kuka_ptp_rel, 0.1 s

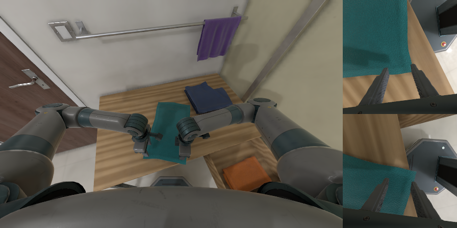R joints 61 24 -96 136 60 -96 27, 319 -60 847, -3 0 -100, -100 8 3, 54. L joints 59 36 -93 139 60 -94 7, 337 133 846, -3 0 -100, -100 8 3, 55. Torso joints 768. Base. Head 0 54. Camera 127 1 1483, 58 0 -82, 0 -100 0

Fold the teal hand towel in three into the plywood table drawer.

R: PTP_REL {A1 0.85, A2 0.42, A3 0.70, A4 -0.97, A5 1.13, A6 0.43, A7 -1.43}
R: GRIP(62.4)
L: PTP_REL {A1 0.69, A2 -0.12, A3 0.48, A4 -1.03, A5 0.40, A6 0.08, A7 -0.89}
L: GRIP(61.9)
